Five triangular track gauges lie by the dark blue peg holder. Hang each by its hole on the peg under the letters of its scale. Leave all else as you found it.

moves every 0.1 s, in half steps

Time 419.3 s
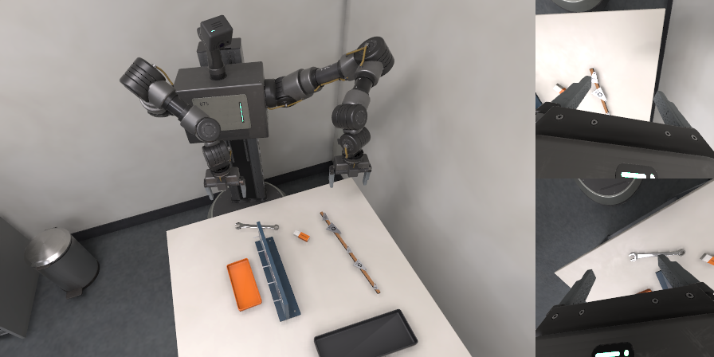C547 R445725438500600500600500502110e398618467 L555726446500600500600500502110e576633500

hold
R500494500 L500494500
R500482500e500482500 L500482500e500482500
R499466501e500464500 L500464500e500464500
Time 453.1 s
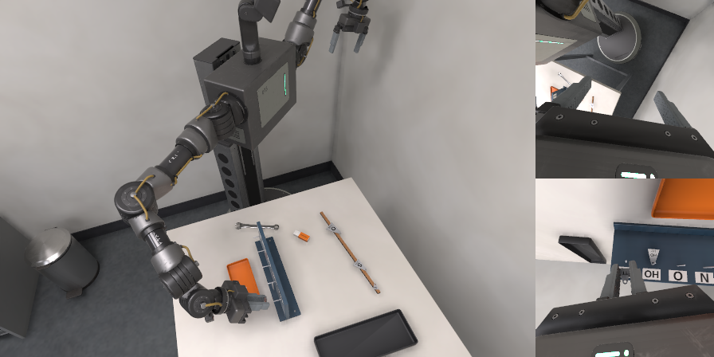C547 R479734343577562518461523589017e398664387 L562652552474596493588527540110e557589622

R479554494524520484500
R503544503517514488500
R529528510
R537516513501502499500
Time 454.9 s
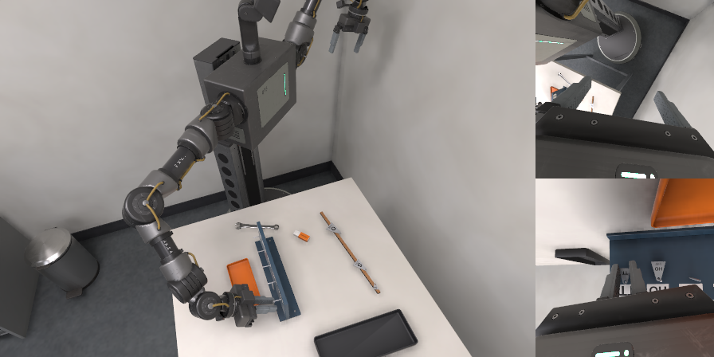C547 R486743345582554517469517594017e401666385 L562652552474596493588527540110e557589622

R514502505
R514502505
R513502504
R509502503
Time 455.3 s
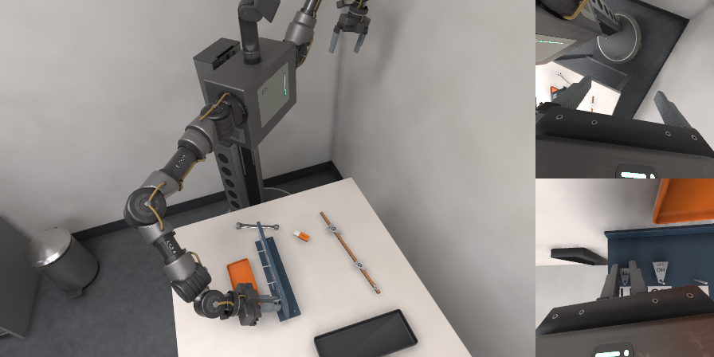C547 R488743346582554517469517594017e403667384 L562652552474596493588527540110e557589622

hold
hold
hold
R500500500499500501510
hold
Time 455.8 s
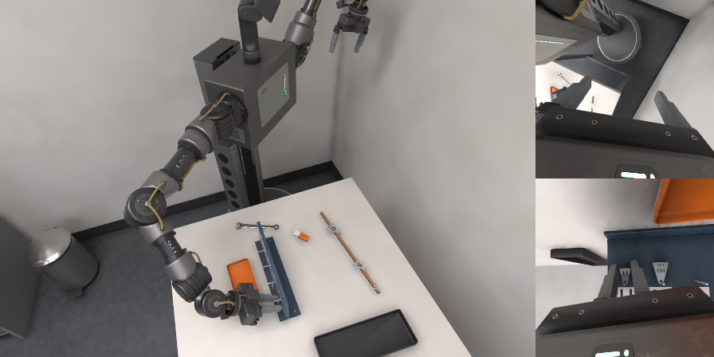C547 R489744346582555517469517594027e403667384 L562652552474596493588527540110e557589622

hold
hold
R491498497
R474496492
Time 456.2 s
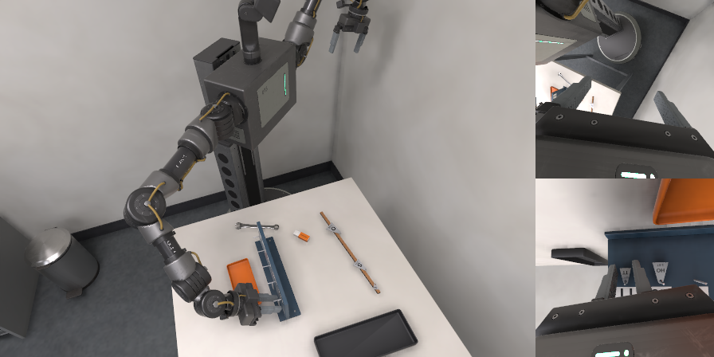C547 R487743346582555517469517594027e403667384 L562652552474596493588527540110e557589622

R461494488
R456492489
R467494491
R484498496
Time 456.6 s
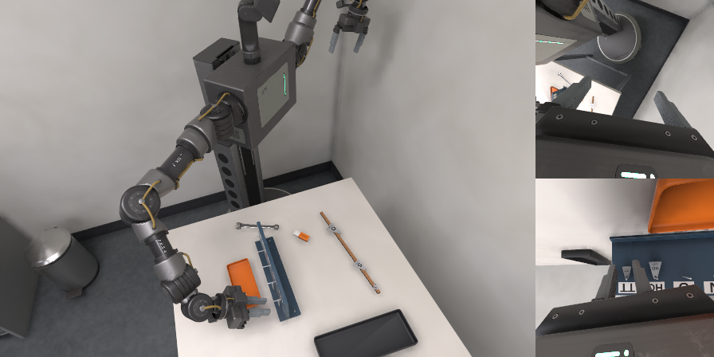C547 R480742344582555517469517594027e399666386 L561652552474596493588526540110e557589622

hold
hold
hold
R501488501510508501529
